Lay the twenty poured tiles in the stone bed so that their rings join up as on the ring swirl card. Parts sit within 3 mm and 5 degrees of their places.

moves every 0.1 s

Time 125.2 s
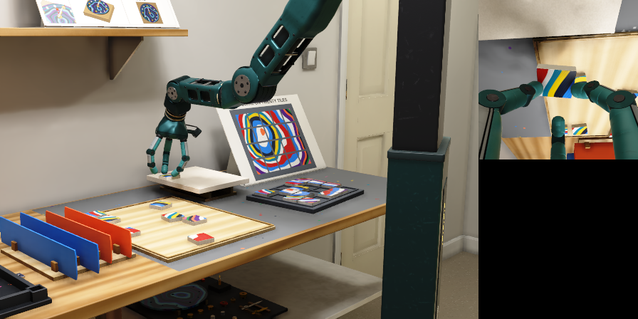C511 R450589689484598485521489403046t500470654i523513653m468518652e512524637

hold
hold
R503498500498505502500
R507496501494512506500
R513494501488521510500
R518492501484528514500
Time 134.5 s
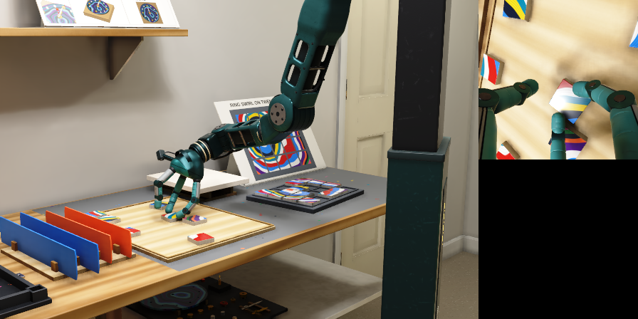C511 R458605644461588473572547551048t500464653i525514654m473516653e534540622

Rm512493494
hold
hold
R500494500
R502486503499501500500
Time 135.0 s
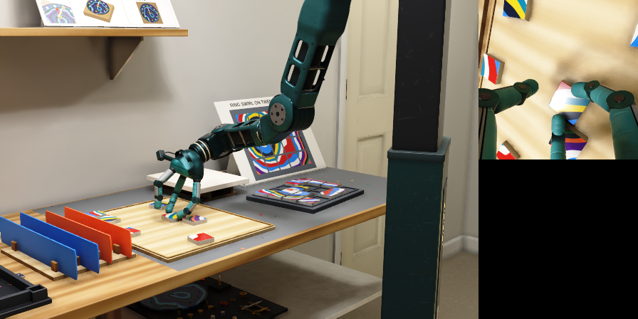C511 R458605644461588473572547551048t500464653i524514653m471517652e534540622

R510477516495504499500
R521471532491508498500
R531469544492512498500
R539473548495516498500
R543483550499518494500
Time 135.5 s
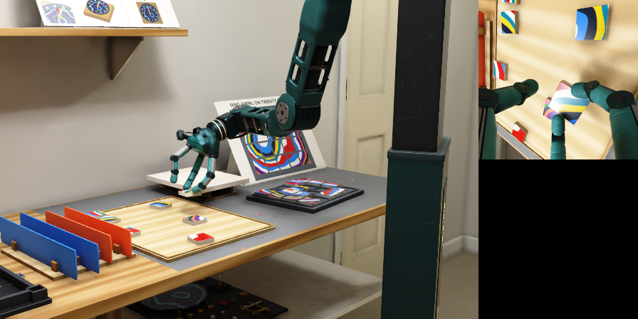C511 R470591661458586471580550533048t500464653i523514653m471517652e539540626

R545493550501519490500
R546499551502520487500
R546501551501521486500
R547500551501520488500
R548499551501520492500
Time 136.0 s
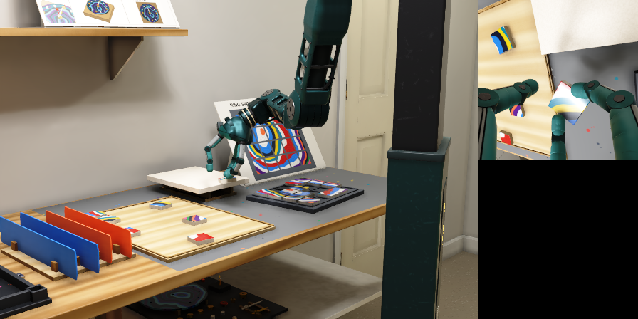C511 R494589688468594485595532502048t500464653i523513653m471517652e545538633

R550498550503521496500
R551498548504522498500
R552501545505523500500
R553505543507525502500
R551513540510527505500
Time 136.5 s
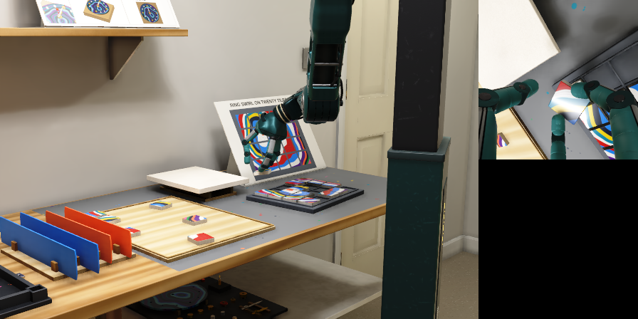C511 R520590713467594504588532466048t500464653i523513653m471517652e554536639

R547519536512527507500
R536521525510522507500
R525518515508516505500
R512511507505509502500
hold
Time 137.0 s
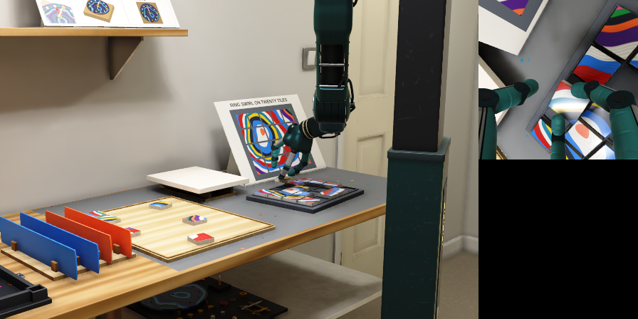C511 R537598726463588529569547444048t500464653i523513653m471517652e560537637

hold
hold
hold
hold
R502505501499505501500
